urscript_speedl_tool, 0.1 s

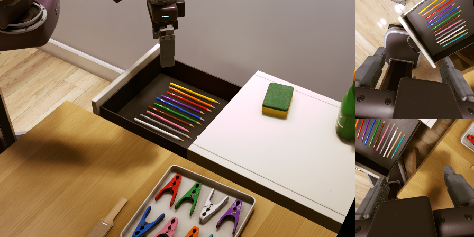R -42 698 948, 0 100 0, 19 0 -98, 94. L -66 694 1276, 0 100 0, 19 0 -98, 94. Camera 1079, -1 69 72, 100 1 0

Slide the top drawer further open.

speedl(in_tool([0.001, 0.001, 0.003, 0.01, -0.01, 0.00]), a=5) # right
rq_move(0) # right
speedl(in_tool([0.004, 0.003, -0.001, 0.00, 0.00, 0.00]), a=5) # left
rq_move(0) # left
